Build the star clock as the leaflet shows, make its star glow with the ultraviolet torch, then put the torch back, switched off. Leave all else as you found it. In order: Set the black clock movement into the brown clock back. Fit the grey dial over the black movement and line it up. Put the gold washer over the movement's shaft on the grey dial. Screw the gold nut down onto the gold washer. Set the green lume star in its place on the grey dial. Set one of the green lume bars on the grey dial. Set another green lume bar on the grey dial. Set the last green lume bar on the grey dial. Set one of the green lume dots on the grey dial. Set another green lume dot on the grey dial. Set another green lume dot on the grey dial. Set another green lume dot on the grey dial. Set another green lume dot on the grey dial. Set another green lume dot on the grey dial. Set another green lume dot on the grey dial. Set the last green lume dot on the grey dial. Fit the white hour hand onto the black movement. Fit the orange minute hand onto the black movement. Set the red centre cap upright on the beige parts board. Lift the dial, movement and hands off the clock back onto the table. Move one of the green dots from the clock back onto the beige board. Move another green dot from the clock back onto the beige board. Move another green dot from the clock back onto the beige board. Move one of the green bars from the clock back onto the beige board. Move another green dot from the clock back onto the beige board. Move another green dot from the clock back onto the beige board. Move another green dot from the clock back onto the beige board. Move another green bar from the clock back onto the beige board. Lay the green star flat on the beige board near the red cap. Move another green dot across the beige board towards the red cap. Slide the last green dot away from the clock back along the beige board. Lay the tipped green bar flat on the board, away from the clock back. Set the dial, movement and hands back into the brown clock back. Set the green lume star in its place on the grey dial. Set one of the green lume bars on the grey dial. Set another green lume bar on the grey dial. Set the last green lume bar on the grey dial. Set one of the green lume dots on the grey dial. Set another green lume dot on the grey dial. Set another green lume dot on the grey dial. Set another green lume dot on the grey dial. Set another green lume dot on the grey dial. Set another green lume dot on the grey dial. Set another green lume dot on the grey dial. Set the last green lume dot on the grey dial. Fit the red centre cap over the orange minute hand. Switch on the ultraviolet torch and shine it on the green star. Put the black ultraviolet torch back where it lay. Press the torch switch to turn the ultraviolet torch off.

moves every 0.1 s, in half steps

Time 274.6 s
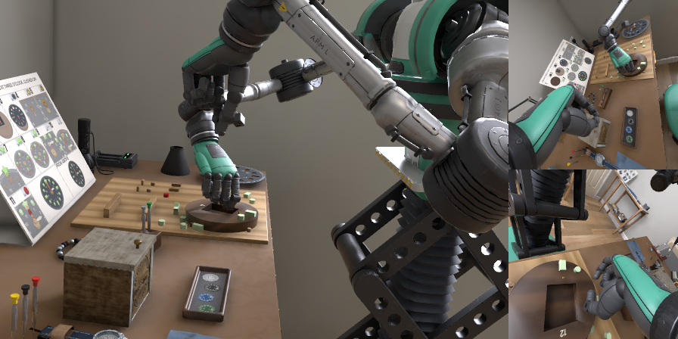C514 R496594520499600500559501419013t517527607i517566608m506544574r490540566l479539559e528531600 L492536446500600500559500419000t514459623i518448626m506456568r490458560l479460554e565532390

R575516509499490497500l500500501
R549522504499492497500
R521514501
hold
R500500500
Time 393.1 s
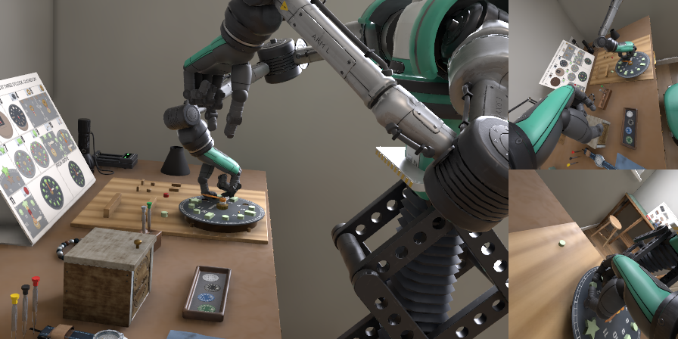C514 R492599550501600499593499536002t518534606i519558608m506545563r490542556l478542551e519519594 L493536447500600500559500419018t515476624i515431626m507457574r490460566l479461560e565532389

R500502500502500504500
R501498498504500505500
hold
R500500500501500503500
R500502500
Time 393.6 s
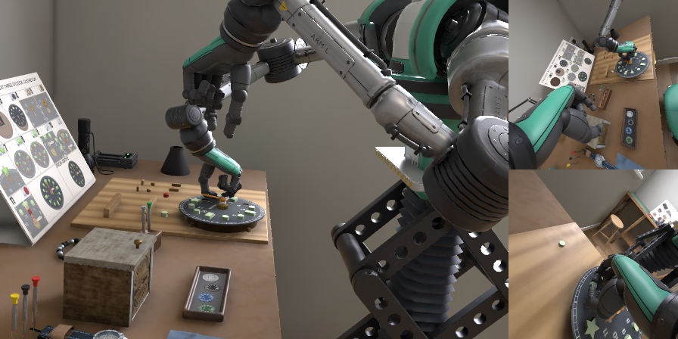C514 R492599550498600501593501536002t518534606i518558608m506545563r490542556l478542551e519519594 L493536447500600500559500419018t515476624i515431626m507457574r490460566l479461560e565532389

R500504500
R500506500
R500508500
hold
hold
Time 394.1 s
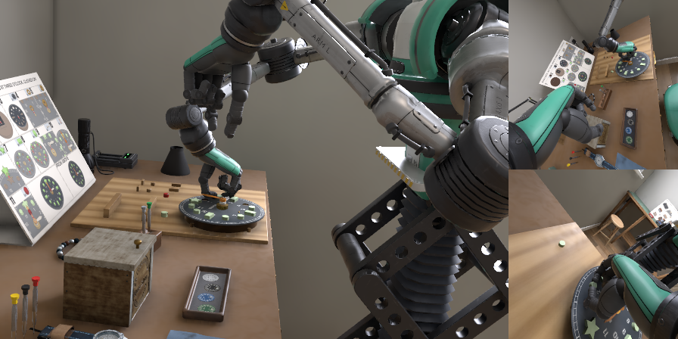C514 R492599550498600501593501536002t518534606i519558608m506545563r490542556l478542551e519519594 L493536447500600500559500419018t515476624i515431626m507457574r490460566l479461560e565532389

Rt500504498i501495497
R500506500t499500500i500499500
R500504500t500499500i500501500
R500500500t500498500i500502500
R500498500t500497500i499503500
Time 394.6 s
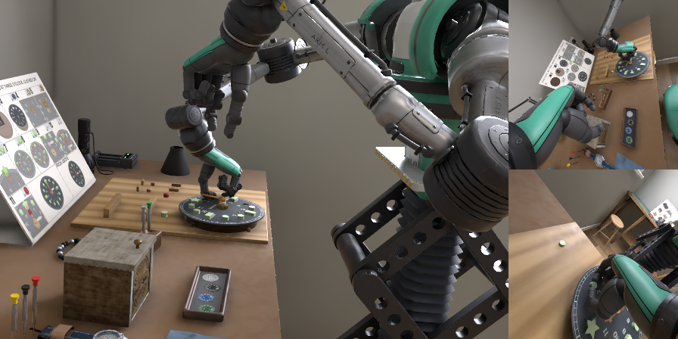C514 R492599550498600501593501536005t518532606i519559608m506545563r490542556l478542551e519519594 L493536447500600500559500419018t515476624i515431626m507457574r490460566l479461560e565532389

R502492501t500497501i499503501
R502484501t500494501i499508500m500499504r500500503l500499503
R502478504500502500500t500497500m500498507r500499504
R504474524500516500500t500499499i500504500m500498507r500497505l501498506
R506474548500534500500m500500506r500499505
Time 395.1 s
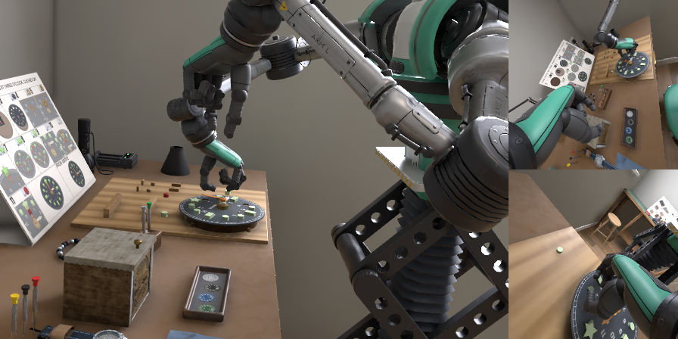C514 R492594553498600501596501529012t517527607i518567608m506542570r490540561l478540556e520518597 L493536447500600500559500419018t515476624i515431626m507457574r490460566l479461560e565532389

R509488576498558499500m500501505r500500504l500500503e541484570
R512508594497576498500r500501503l500500502
R512526599497584498500r500500502l500500502
R512534592498584499500m500500501r500500502
R509536569498568499500
